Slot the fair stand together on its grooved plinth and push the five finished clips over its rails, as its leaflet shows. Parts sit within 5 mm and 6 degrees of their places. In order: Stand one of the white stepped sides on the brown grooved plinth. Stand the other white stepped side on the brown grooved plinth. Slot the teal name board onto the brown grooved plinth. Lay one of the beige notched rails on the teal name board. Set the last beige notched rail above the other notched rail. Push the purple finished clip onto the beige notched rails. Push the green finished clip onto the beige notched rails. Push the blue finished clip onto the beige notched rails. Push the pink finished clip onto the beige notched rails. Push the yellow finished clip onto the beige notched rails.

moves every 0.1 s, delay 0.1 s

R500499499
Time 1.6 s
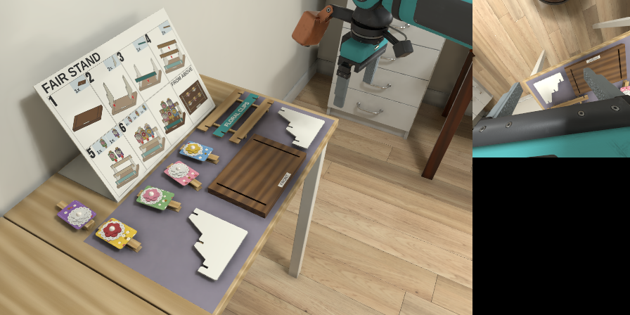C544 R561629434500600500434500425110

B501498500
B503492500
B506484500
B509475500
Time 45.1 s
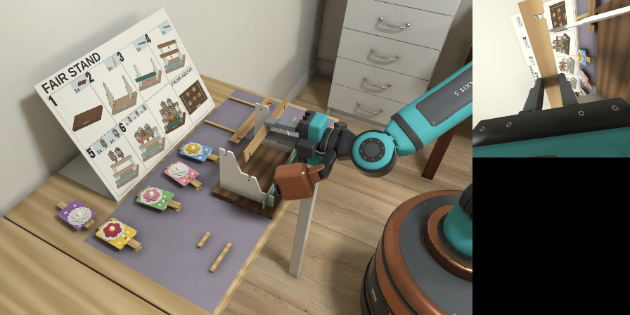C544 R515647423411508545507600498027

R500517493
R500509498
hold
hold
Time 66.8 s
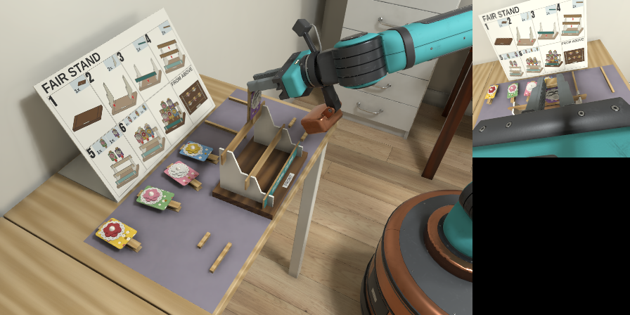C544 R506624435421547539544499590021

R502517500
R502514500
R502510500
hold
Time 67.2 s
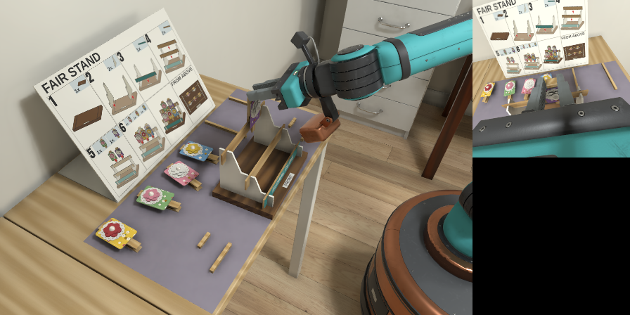C544 R506630435421547539544499590021

hold
R501500500
hold
hold
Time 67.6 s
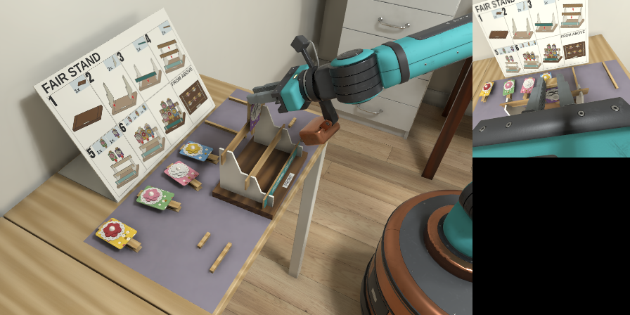C544 R506632435421547539544499590021

hold
R501499500500500499510
R501499500500500499509
hold
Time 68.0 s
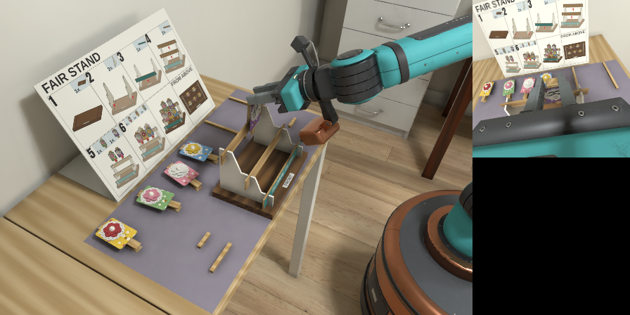C544 R506632435421547539544499590031

R503497500
R509494497
R514490494
R518487490499501500500
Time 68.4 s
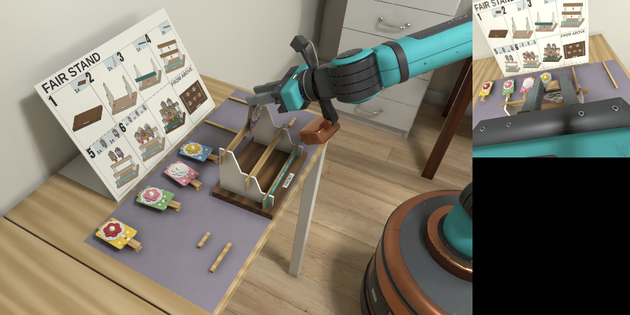C544 R506632434421547539544499590030

R516487487498502500500
R508489483496505499500
R497492479494507498500
R484495474490511496500
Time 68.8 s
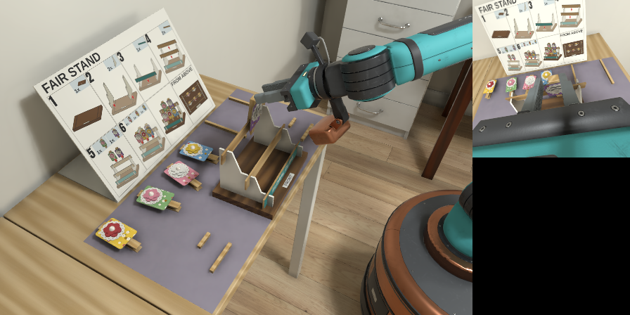C544 R511628431422548540545500589030

R471500470486516494500
R457507468480523492500
R446514468475529489540
R440523473471534488540
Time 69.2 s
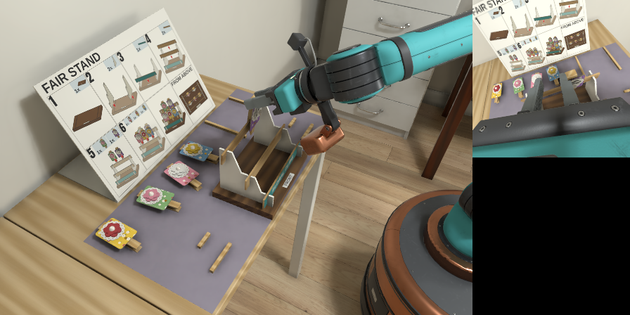C544 R504628423431557544558508581030

R438530479469537487540
R441536486468539487522
R444541490468540487500
R446545492468541487500
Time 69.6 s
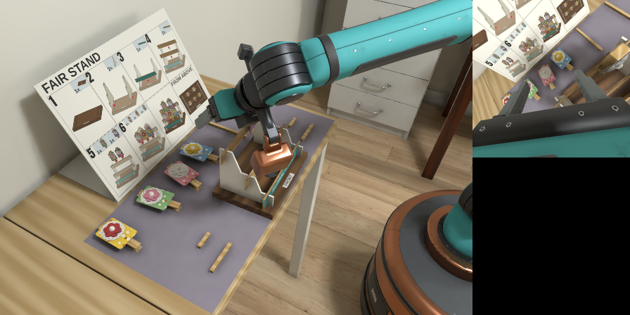C544 R486636416456579544585519550082

R447548491468541487500
R448551487468540488500
R450553482469538489500
R457550479474533491500
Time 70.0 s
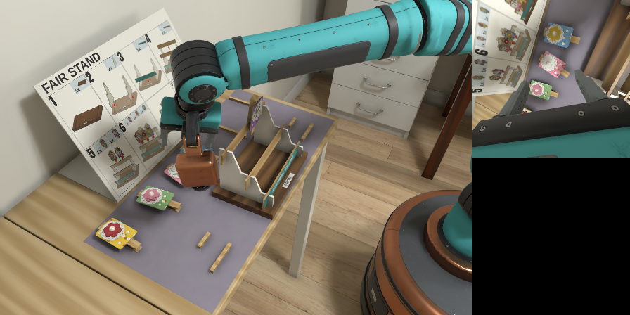C544 R469650412485595527599515503082

R466545479479526493500
R477537483485518495500
R486529488490512497500
R493518493
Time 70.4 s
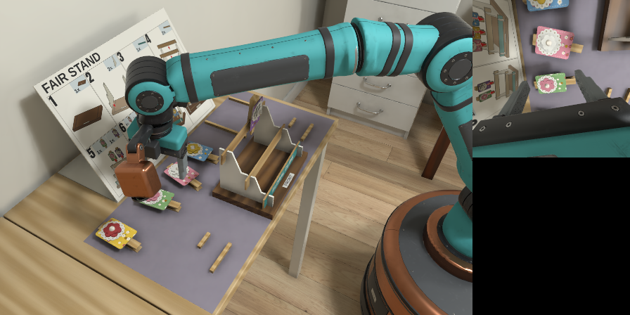C544 R457665406499600505595503470082

R497509497
hold
hold
hold
